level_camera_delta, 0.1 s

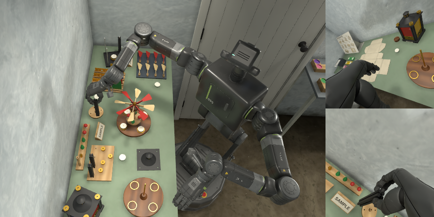R -231 1269 915, 0 100 0, -100 0 -9, 13, tips 15 33 124, 24 60 125, 6 60 125, -11 42 56, -22 42 51. L 221 1235 424, 0 100 0, 74 0 67, 96, tips 15 12 123, 21 -106 124, 4 -106 125, -13 -107 122, -28 -104 102. Base. Camera 1521, 8 81 57, 99 -10 0

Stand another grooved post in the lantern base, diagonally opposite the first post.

R500489560500497500487t501517494i498491497m500491496r500500500l500500500 L500500500500500500500 B500500500
